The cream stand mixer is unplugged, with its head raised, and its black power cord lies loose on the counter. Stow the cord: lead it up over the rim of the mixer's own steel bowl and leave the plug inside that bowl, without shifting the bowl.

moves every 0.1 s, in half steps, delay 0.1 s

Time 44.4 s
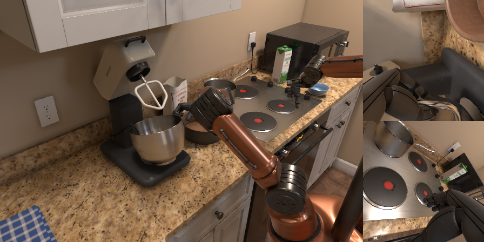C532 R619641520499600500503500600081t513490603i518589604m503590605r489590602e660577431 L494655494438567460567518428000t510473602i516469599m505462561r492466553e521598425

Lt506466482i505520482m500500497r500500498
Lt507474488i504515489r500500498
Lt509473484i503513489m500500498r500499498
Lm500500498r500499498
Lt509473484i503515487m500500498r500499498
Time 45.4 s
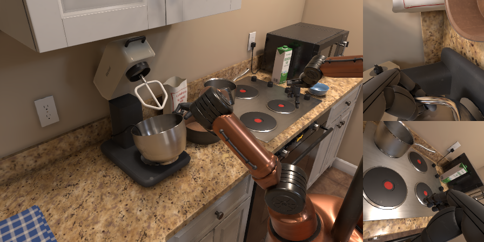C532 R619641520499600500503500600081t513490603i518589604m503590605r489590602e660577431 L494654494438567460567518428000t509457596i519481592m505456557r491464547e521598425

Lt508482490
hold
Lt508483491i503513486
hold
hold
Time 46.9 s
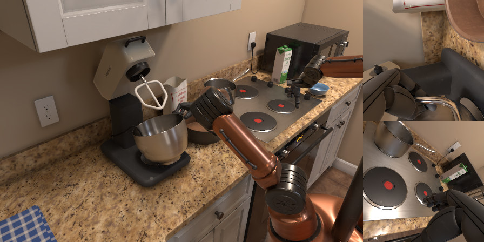C532 R619641520499600500503500600081t513490603i518589604m503590605r489590602e660577431 L494654494438567460567518428000t509457596i518480593m505456557r491464547e521598425

L499500498504500502500i504515484
L497500500505500503500i504517481
L497500500507502505500
L496500498507502505500i504516483
L494500500508502506500i504515484
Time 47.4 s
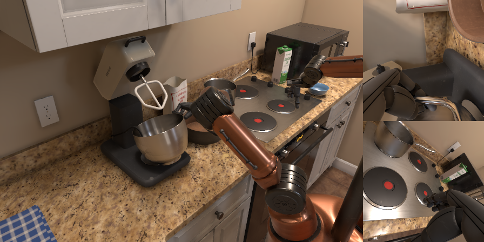C532 R619641520499600500503500600081t513490603i518589604m503590605r489590602e660577431 L493654494436567463565523428000t508457596i519481592m505456557r491463547e521598424

L493500501507504508500
L492502499507504508500i504516483
L493502498509504508500t508484492
L493502498511504509500
L492502499509502508500i504516482
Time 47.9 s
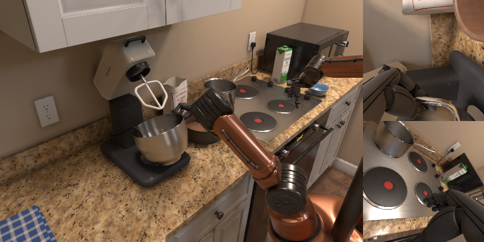C532 R619641520499600500503500600081t513490603i518589604m503590605r489590602e660577431 L492654495429564471560533427000t508457596i519481592m505455558r491463546e521597423

L492504499509502508500
L493504498509504508500t508483491
L493506498509504508500i504515484
L490506498509502508500t509483491
L492508497509502508500
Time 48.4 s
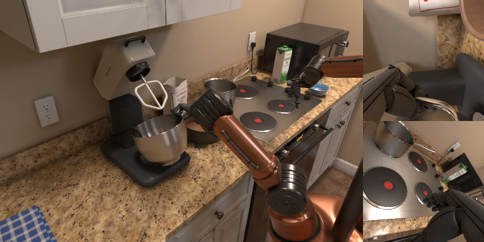C532 R619641520499600500503500600081t513490603i518589604m503590605r489590602e660577431 L490654496424561477555540427000t508456596i519481592m505454558r491463546e520598422

L492508497508502506500i504516482
L492506497507502505500t509484491
L493506498i504515483
L496506498503500503500
L497504497
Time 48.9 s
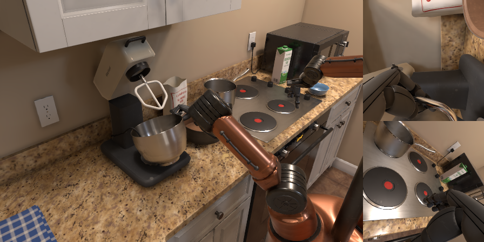C532 R619641520499600500503500600081t513490603i518589604m503590605r489590602e660577431 L489655496422559480552545427000t508456596i519482591m505454559r491463546e519599422

Li503514485
hold
Lt509484492
Li504515483e476524494
Le457548490
Lt509484491e451560490
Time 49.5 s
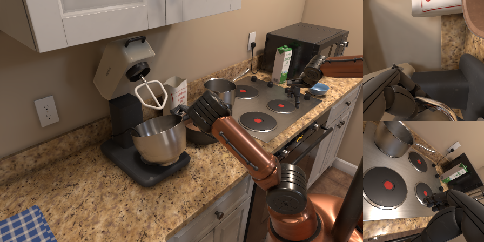C532 R619641520499600500503500600081t513490603i518589604m503590605r489590602e660577431 L489655496422559480552545427000t508456597i519482591m505454559r491463546e515603421

Li503514485e452566491
L497502497e454572493
Le458574494
Li504515483e462580499
Le466584501
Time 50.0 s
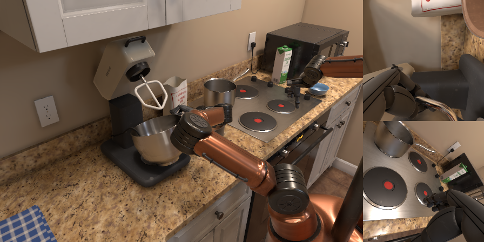C532 R619641520499600500503500600081t513490603i518589604m503590605r489590602e660577431 L489655496422559481552545427000t509456596i519482591m505454559r491463546e503622420

Le473584502
L496502495503498500500i503514484e482564500
Li503514485e493530501
hold
hold
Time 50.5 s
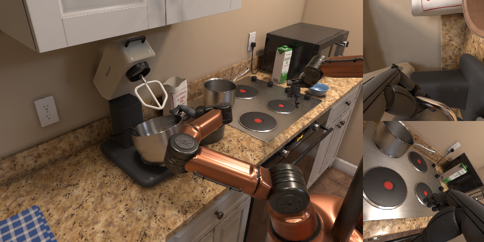C532 R619641520499600500503500600081t513490603i518589604m503590605r489590602e660577431 L489655496422559481552545428000t509456596i519482591m505454559r491463546e500634420

Lt508485492i504515483
Le509466498
L500502500e520428496
Le530416498
Li503514485e533420498
